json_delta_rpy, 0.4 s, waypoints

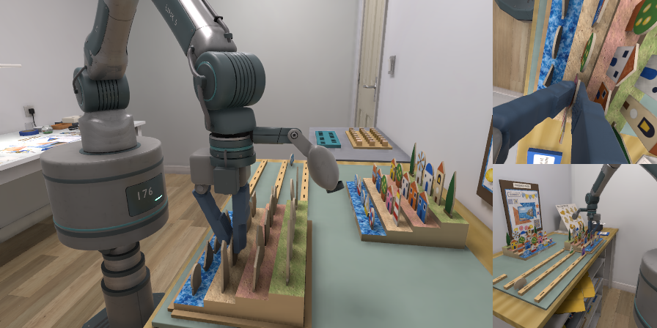R 601 -243 75, 0 0 -100, 96 27 0, 2. Base. Camera 822 -616 335, -45 85 -29, 89 46 -3

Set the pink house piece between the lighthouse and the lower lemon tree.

{"arm": {"position": {"x": -0.2, "y": -0.2, "z": -6.6}, "grip": 0.00}, "base": {"forward": -0.1, "left": 0.0, "turn_left": 0.0}}
